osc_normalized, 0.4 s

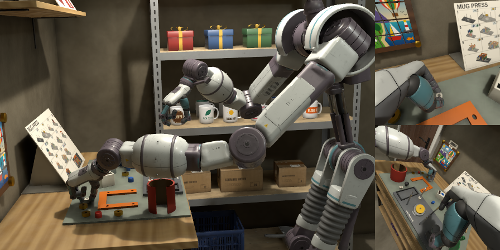R 568 -191 219, 0 0 -100, 90 44 0, 30, tips 24 23 135, 24 93 137, 8 54 93. L 918 101 30, 1 -43 -90, -100 -1 0, 6, tips 22 -36 154, 24 -70 155, 8 -54 87. Base. Camera 656 1652 623, -7 -97 -22, -100 8 -3

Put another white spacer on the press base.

[0.000, 0.000, 0.000, 0.000, 0.000, 0.000, 0.49, 0.000, 0.000, 0.000, 0.000, 0.000, 0.000, 0.000, 0.000, 0.000, -0.015, -0.007, 0.136, -0.001, 0.004, -0.008, 1.00, 0.000, 0.000, 0.000, 0.000, 0.000, 0.000, 0.000, 0.000, -0.020, 0.000, 0.000, 0.000]
